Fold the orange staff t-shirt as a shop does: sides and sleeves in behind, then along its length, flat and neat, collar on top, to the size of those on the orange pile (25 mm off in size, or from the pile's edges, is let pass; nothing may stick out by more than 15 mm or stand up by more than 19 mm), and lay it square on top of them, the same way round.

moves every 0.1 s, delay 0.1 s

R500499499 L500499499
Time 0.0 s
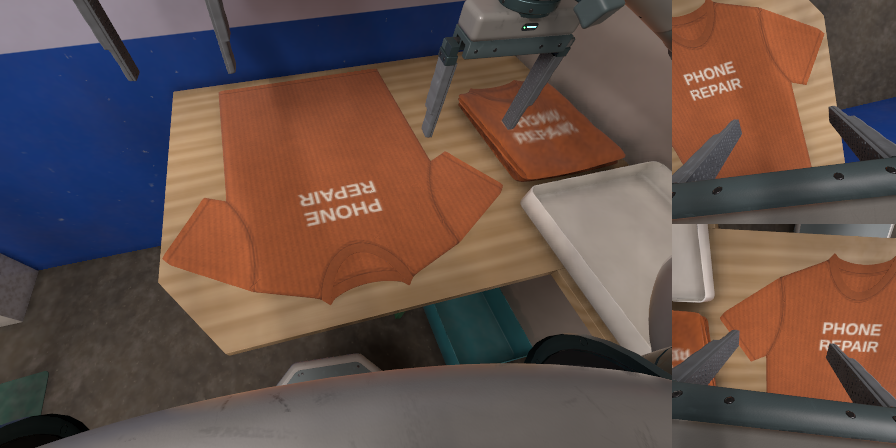C558 R556581348500600500401500486128e630550328 L446561355500600500401500486128e379522311 E492558

B500500504
B501499513
B502499526
B503498539
R498499499 L498500499 B504498551
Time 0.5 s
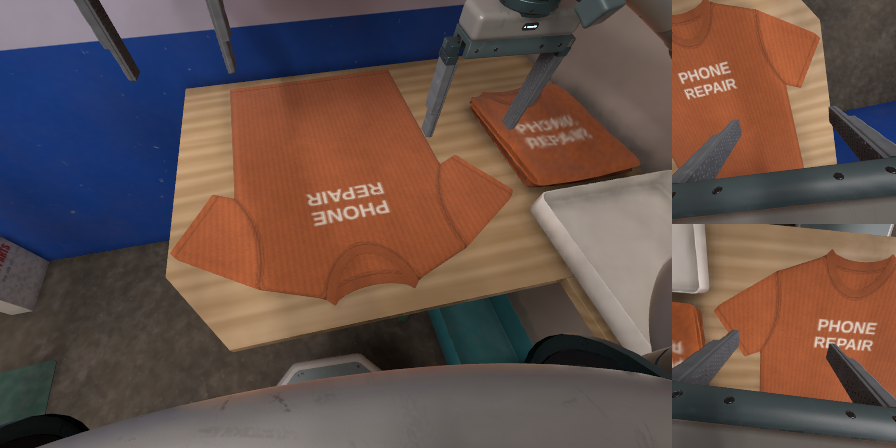C558 R556581348500600500401500486128e631550326 L446561355500600500401500486128e380522312 E492558

B505498561
B505498570
B505497576
B506497579
B506497580
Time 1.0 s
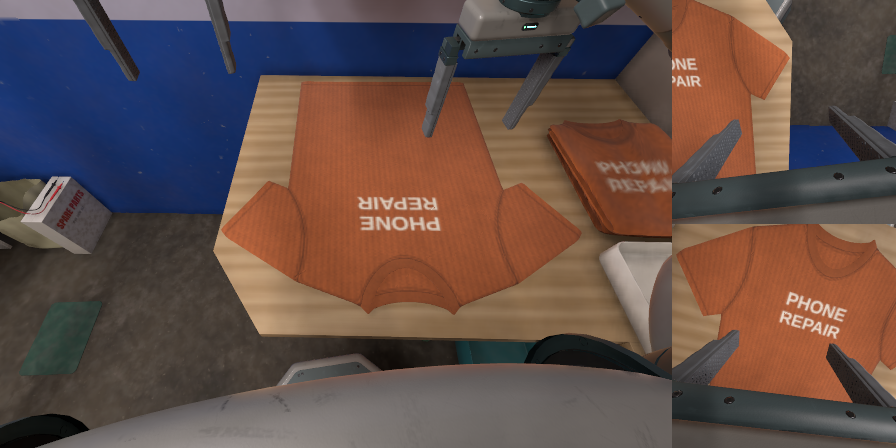C558 R556581348500600500401500486128e633550324 L446561355500600500401500486128e382522314 E492558

B506497579
B506497575
B505497569
B504498561
B504498550
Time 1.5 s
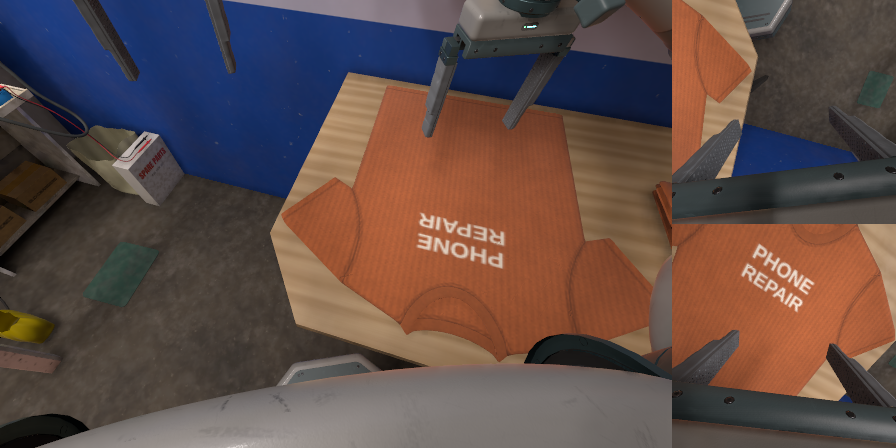C558 R557581348500600499401500486128e632550324 L446561355500600500401500486128e382522313 E492558

B503499538
B502499525
B501500512
hold
hold
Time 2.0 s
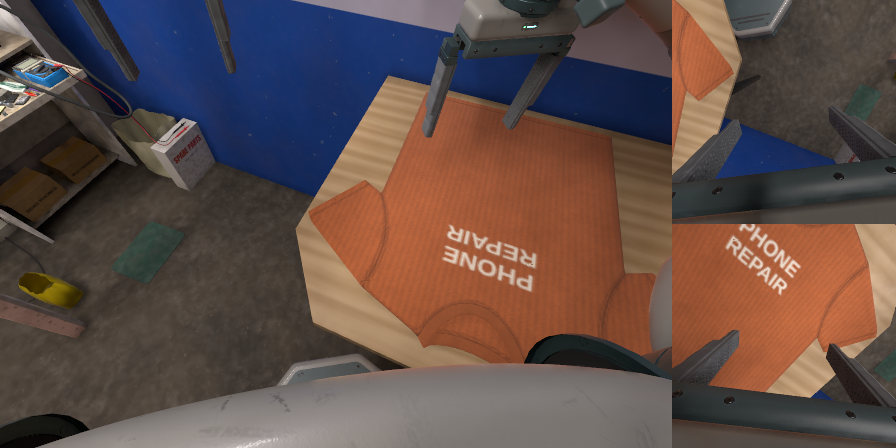C558 R557581348500600500401500486128e630550328 L446561355500600500401500486128e380522311 E492558

hold
hold
R501499503500501500460 L503500496500501500460
R504499508500501500460e503495498 L508501492500501500460e502495500
R507500515501502500460e505489496 L515503487500502500460e503487498
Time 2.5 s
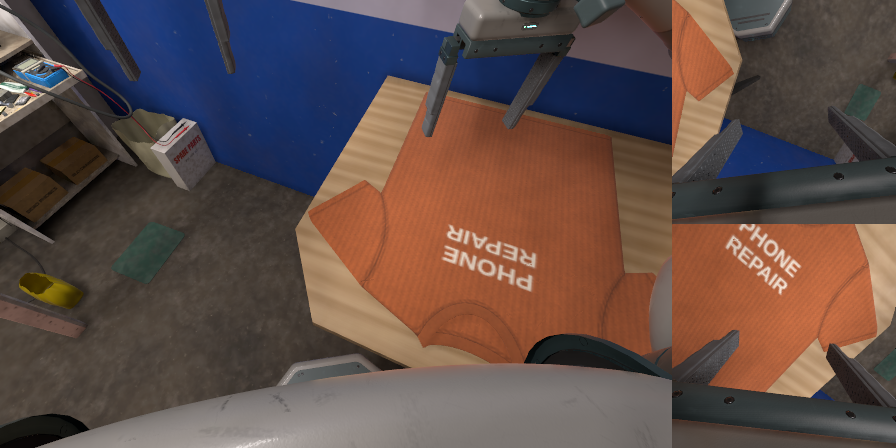C558 R557581348500600500401500486113e630550328 L447561354500600500401500486110e380522311 E492558

R510500521501503500460e507484494 L520504482500503500461e505480497
R513500528501505500468e508480493 L526506477500504500500e507478497
R515501534502506500500e508478492 L531508473500505500500e511484502
R518503540502507500500e507476492 L537512470500505500500e514491507
R520505545502507500500e505476494 L541514466500506499500e519498512
